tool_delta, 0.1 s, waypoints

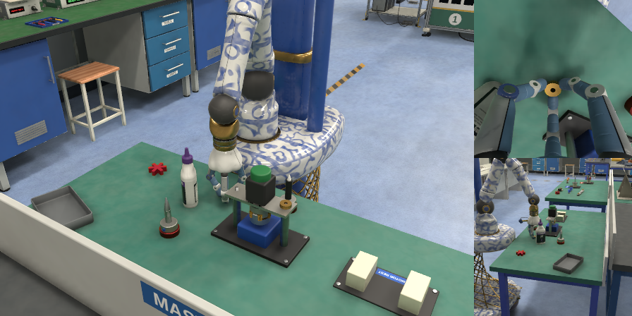R -37 700 1009, 0 100 0, 84 0 -55, 22, tips 0 -19 146, 17 10 146, -16 9 146. Base. Camera 715, -1 50 86, 100 1 0

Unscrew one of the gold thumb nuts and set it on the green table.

R500500499500500499502t500499500i501501500m499500500 B499499500
